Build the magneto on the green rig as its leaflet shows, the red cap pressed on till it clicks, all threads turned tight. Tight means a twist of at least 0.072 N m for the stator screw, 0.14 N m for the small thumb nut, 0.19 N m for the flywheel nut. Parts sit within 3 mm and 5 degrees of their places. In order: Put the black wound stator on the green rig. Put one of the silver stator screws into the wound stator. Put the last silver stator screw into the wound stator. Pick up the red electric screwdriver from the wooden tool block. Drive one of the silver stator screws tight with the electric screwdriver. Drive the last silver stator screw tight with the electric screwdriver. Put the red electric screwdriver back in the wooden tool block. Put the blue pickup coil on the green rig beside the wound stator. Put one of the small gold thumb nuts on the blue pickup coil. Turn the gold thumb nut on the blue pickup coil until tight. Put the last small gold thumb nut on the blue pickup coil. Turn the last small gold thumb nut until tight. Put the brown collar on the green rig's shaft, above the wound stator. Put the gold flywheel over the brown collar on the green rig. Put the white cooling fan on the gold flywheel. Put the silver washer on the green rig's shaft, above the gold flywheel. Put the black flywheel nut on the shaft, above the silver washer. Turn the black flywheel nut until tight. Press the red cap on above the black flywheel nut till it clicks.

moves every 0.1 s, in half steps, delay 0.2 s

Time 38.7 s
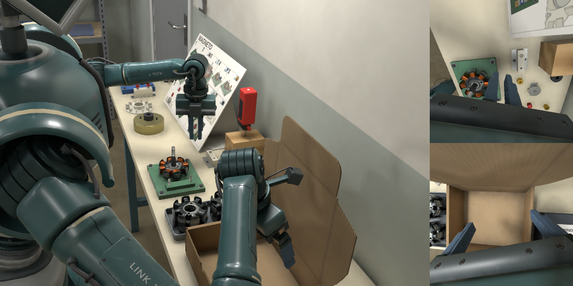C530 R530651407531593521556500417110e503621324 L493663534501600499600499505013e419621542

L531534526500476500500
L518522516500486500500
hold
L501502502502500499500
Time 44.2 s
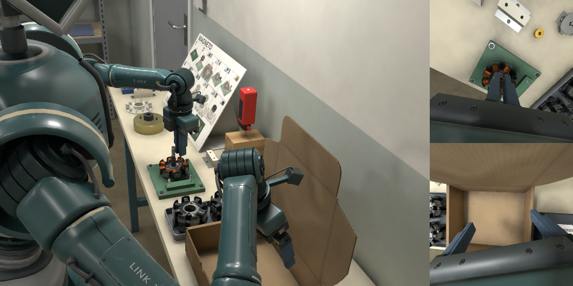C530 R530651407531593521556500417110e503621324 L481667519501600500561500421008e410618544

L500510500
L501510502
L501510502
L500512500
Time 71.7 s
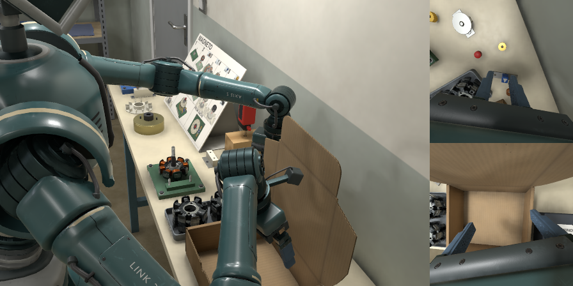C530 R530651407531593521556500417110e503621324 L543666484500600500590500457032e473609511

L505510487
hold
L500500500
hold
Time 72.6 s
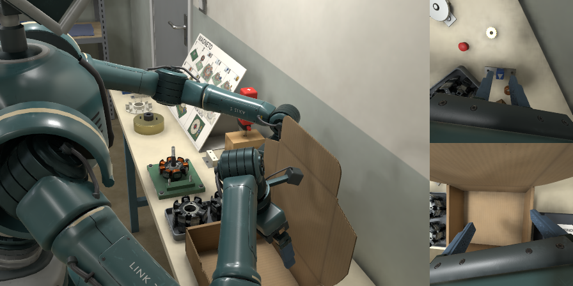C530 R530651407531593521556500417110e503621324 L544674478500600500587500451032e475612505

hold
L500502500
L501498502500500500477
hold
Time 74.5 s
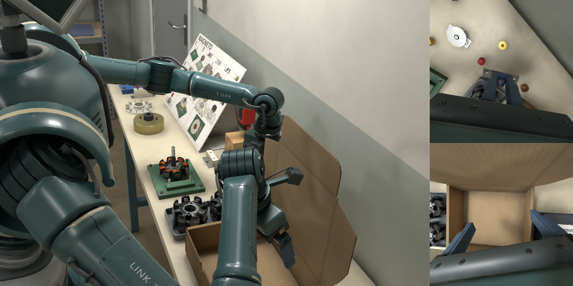C530 R530651407531593521556500417110e503621324 L536665489503600496571495429017e465609521

L441482519501562502500
L444494507503562501500
L445502498504560500500
L447508493504560500500
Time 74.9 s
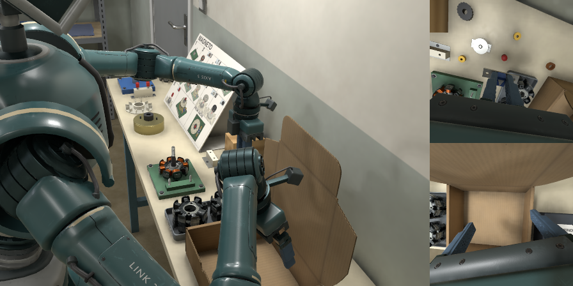C530 R530651407531593521556500417110e503621324 L523658497501600495534495406017e455605533

L448508490502560499500
L447510488502560499500
L447510488502560499500
L446510491500560500500
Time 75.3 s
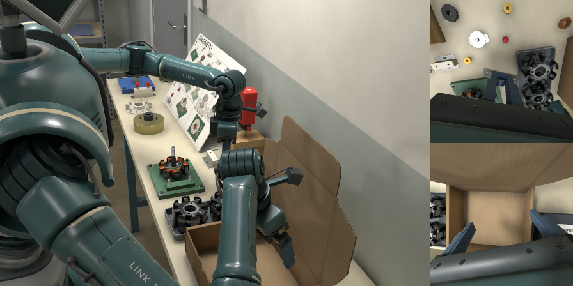C530 R530651407531593521556500417110e503621324 L511659496500600499489499401017e448605537

L446508495500560500500
L444506501500560500500
L442504508501560502500
L446504511501558502500
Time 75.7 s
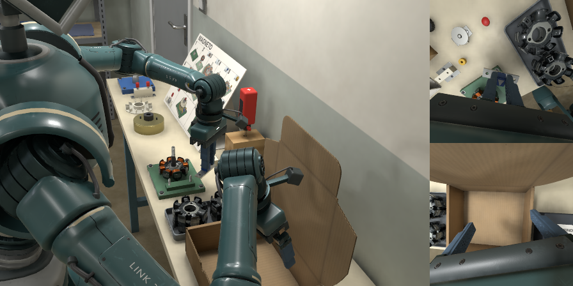C530 R530651407531593521556500417110e503621324 L499662494501600500447500415017e441605541

L451506513498554501500
L461508511498548501500
L470512507500540500500
L479518503500528500500
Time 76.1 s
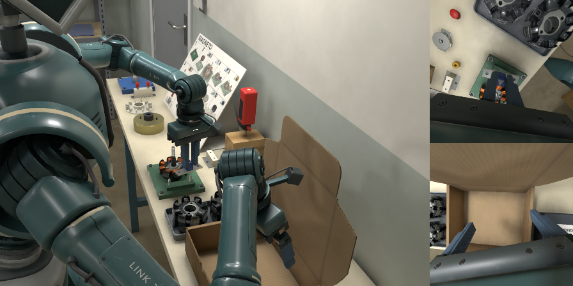C530 R530651407531593521556500417110e503621324 L488663496500600500416500445017e431603545

L487522499500518500500
L493516499500510500500
hold
L500500500
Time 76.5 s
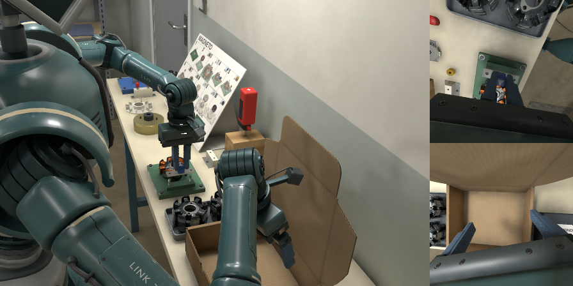C530 R530651407531593521556500417110e503621324 L483666497500600500406500466017e427603547

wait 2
L502500499504498500500
L504502498506496499500
L502506499
L500508500
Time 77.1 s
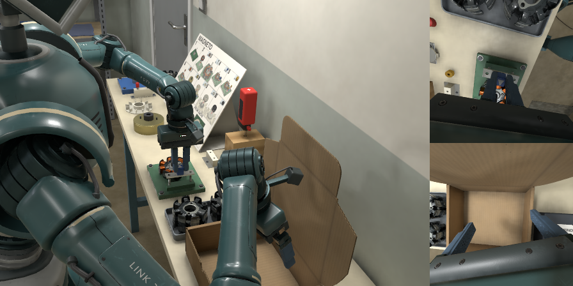C530 R530651407531593521556500417110e503621324 L483667497500600501406500467017e427604546

L500510500
L500510500
L500512500
L500512500
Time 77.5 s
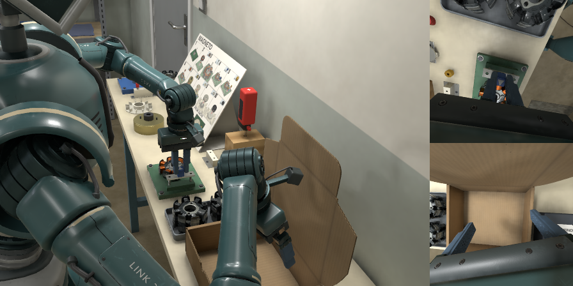C530 R530651407531593521556500417110e503621324 L483669497500600503406501466017e428604546

L500512500
L500510500
L500512500
L500512500
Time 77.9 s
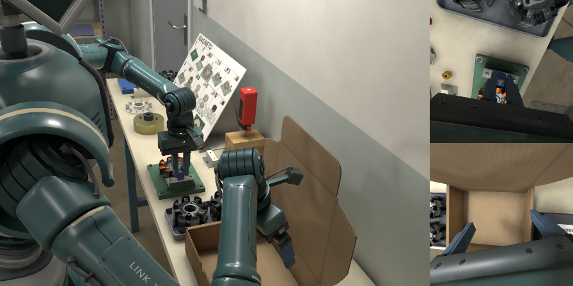C530 R530651407531593521556500417110e503621324 L483671497500600503406501466017e428605546

L500508500
L500506500
L500506500
L500506500
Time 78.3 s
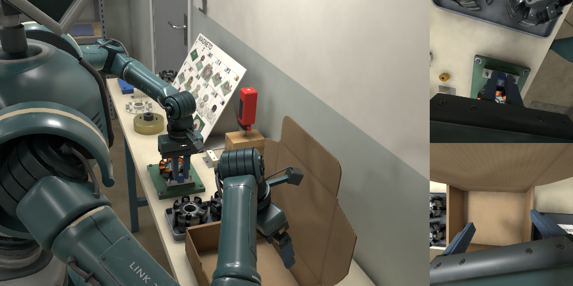C530 R530651407531593521556500417110e503621324 L483674497500600503406501466017e428606545

L500508500
hold
L500500500
hold
hold
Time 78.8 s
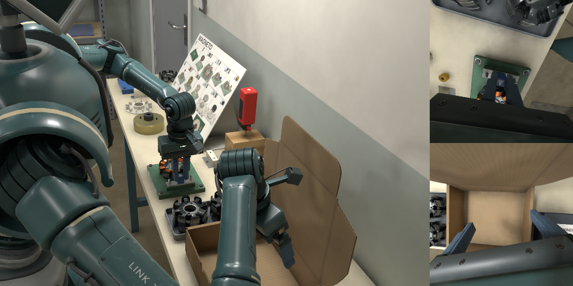C530 R530651407531593521556500417110e503621324 L483674497501600503406502466017e428607545

hold
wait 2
L500500500500500500510
L500500500500498500509
hold
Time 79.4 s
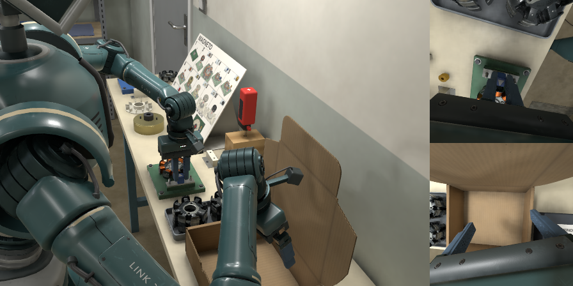C530 R530651407531593521556500417110e503621324 L483674497500600503406501466017e428607545

L500500500500500500500
L500494500500500500500
L502476499500496500500
L506464499497488499500
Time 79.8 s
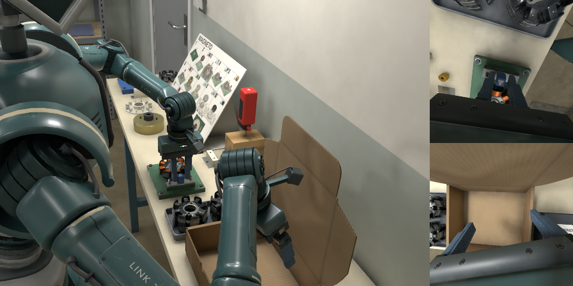C530 R530651407531593521556500417110e503621324 L483674497500600503406501465026e428607545

L515470500492474497500
L530484500489460494504
L553498501488450492500
L573508503487444490500
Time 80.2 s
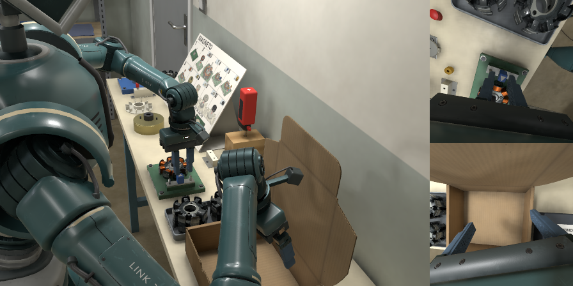C530 R530651407531593521556500417110e503621324 L485668497502600499412501452026e428605546

L588514507488440488500
L596518515489438485500
L598518518493438484500
L597516521495438483500
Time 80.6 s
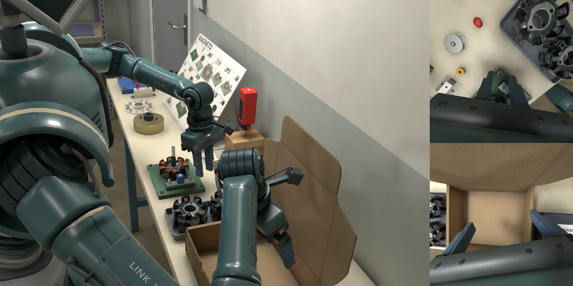C530 R530651407531593521556500417110e503621324 L502670498512599492440501420030e432608544

L591512519496438480500
L588510516496440480500
L582508508498442481500e543514473
L575506498501444482500
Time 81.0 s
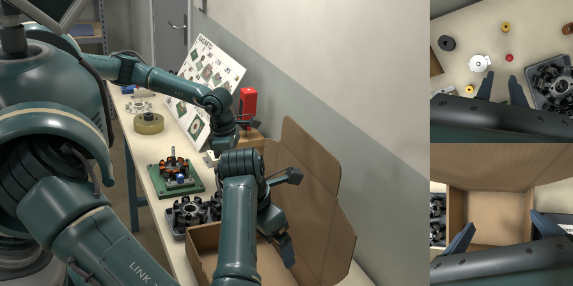C530 R530651407531593521556500417110e503621324 L522673502527596496482501402030e440613539

L564504487502452484500
L554504483503460486500
L542504482502468490500
L530502483501478493500
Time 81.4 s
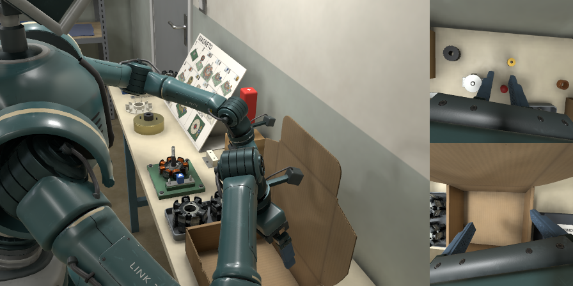C530 R530651407531593521556500417110e503621324 L537674501537592508520500402030e449616532

L513500490
L503500497
L500500500500500500500
L500500500
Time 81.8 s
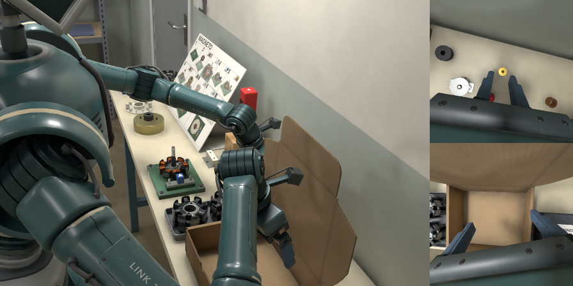C530 R530651407531593521556500417110e503621324 L542674498540591514533500406030e455618527

L503506501
L512526501
L520542500
L520542500
L512530501
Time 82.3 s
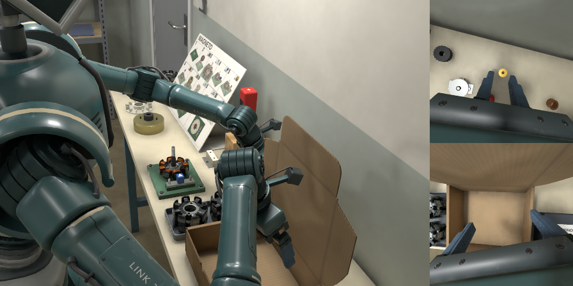C530 R530651407531593521556500417110e503621324 L543677498540591514533500406030e455619526

L503516503
hold
L500500500
L500500500500500500479
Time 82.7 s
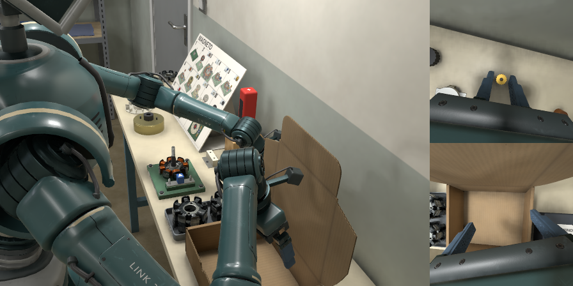C530 R530651407531593521556500417110e503621324 L546683498540591514533500406030e457622523

hold
hold
hold
hold
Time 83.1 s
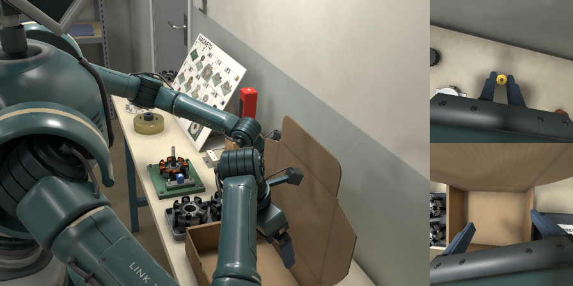C530 R530651407531593521556500417110e503621324 L546683498540591514533500406019e457622523

hold
L500482500
L494464501
L473454503
L446458506
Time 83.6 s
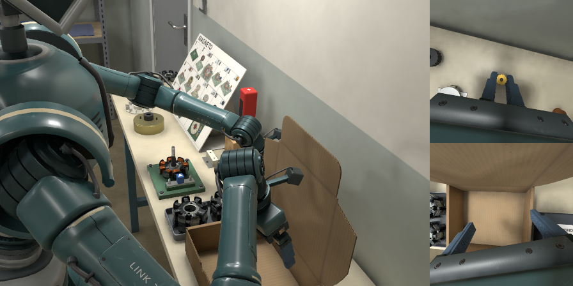C530 R530651407531593521556500417110e503621324 L546681498540591514533500406019e457621523

L420462507
L400468506
L385474507
L379480507
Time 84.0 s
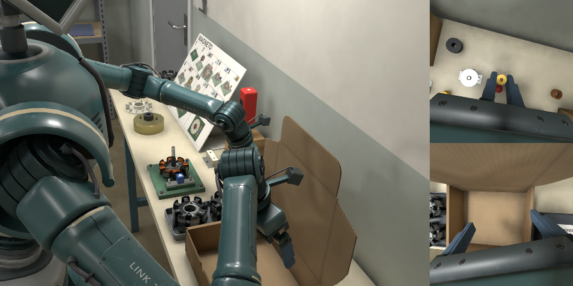C530 R530651407531593521556500417110e503621324 L533672500540590514533500406019e449618531

L380486505
L388490503e419474535
L400494502e429472527
L417500499
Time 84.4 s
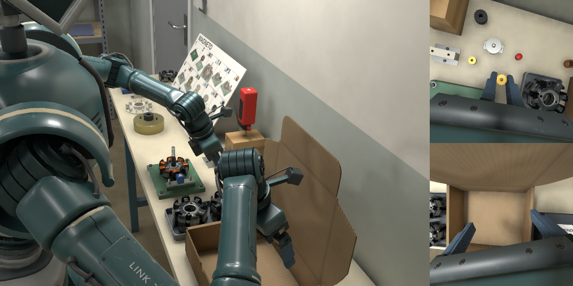C530 R530651407531593521556500417110e503621324 L507668501540590514533500406019e431615542

L438510499
L461514500
L482510499
L495504498
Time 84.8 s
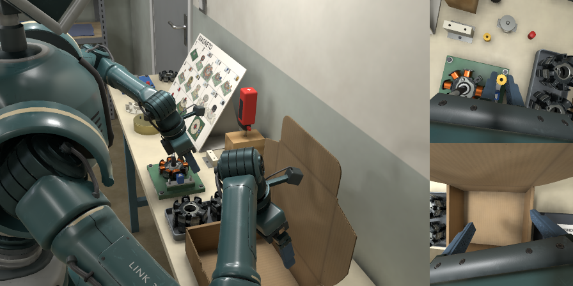C530 R530651407531593521556500417110e503621324 L491669501540591514533500406019e418611546

hold
hold
L500502500
L500502500501502497500
L498504501
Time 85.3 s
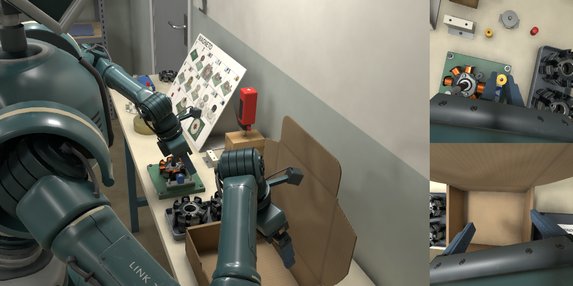C530 R530651407531593521556500417110e503621324 L490669501540591514533500406019e416610546

L498506501501500497500
L501510502
L500512500
L500510500
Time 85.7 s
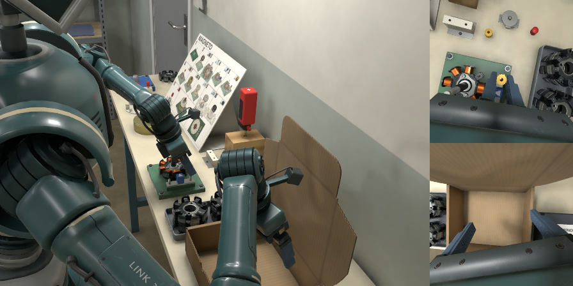C530 R530651407531593521556500417110e503621324 L490671501541590514533500405019e415611546

L500510500
L500512500
L500512500
L500512500
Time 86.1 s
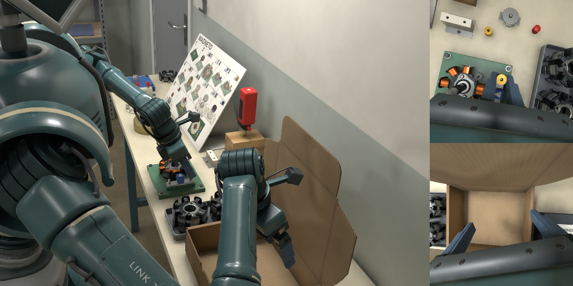C530 R530651407531593521556500417110e503621324 L490673501541590514533500405019e415612546

L500510500
L500506500
L500504500
L500506500
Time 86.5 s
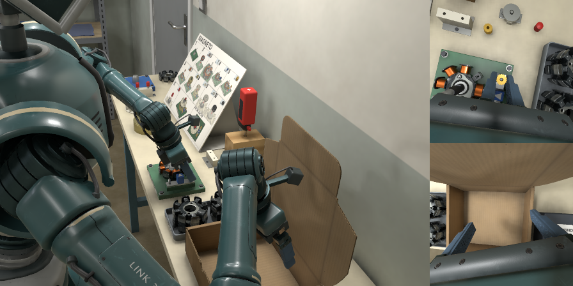C530 R530651407531593521556500417110e503621324 L490675501541590514533500405019e415613546

hold
L500500500
hold
hold
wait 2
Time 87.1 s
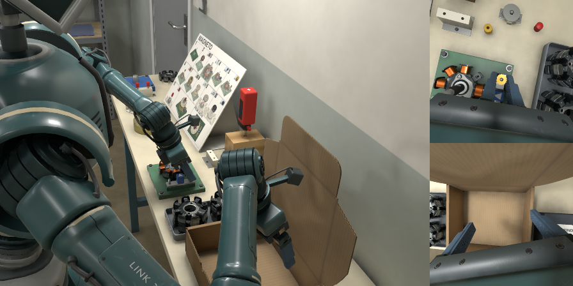C530 R530651407531593521556500417110e503621324 L490675501542590514533500405019e415613546

hold
L500500500500500500510
L500500500500500500505
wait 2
L500500500499500503500
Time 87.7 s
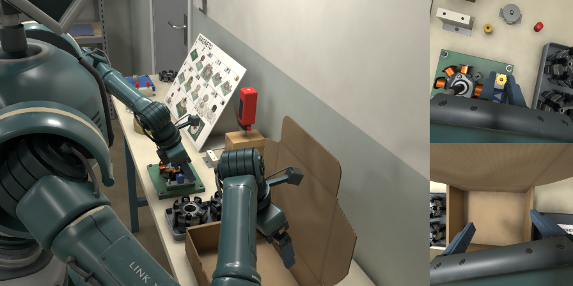C530 R530651407531593521556500417110e503621324 L490675501542590514533500405024e415613546

L500502500495500513500
L500504500492500526500
L498506501487500536500
L498504501485500541500
L497502499485500540500
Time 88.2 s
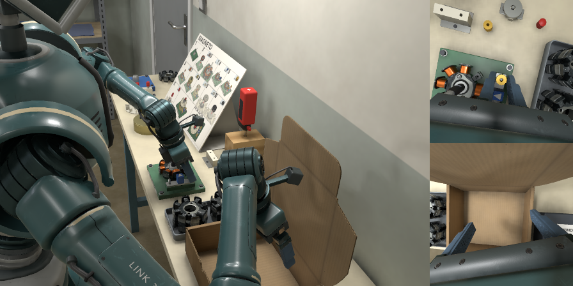C530 R530651407531593521556500417110e503621324 L490676501533594511533500406024e418613545

L498502496487500534500
L499502498493500523500
hold
hold
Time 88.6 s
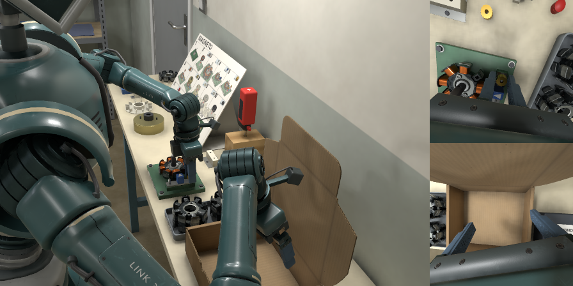C530 R530651407531593521556500417110e503621324 L489677501505600501533499406024e426613544

hold
L502500499502550499491
L505500498502600499500
L505498498502618499500
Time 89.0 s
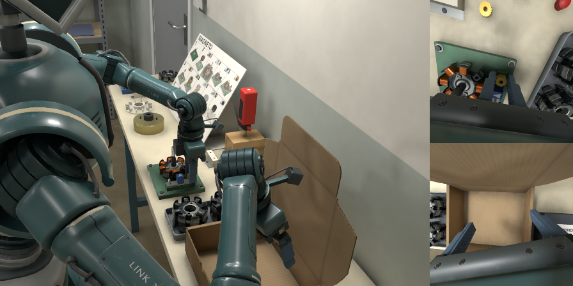C530 R530651407531593521556500417110e503621324 L489677501501600500533500406024e428613543

L503500497500604500500
L504500498499522498500
L504498500499432498500e498500501
L503498503499388498510
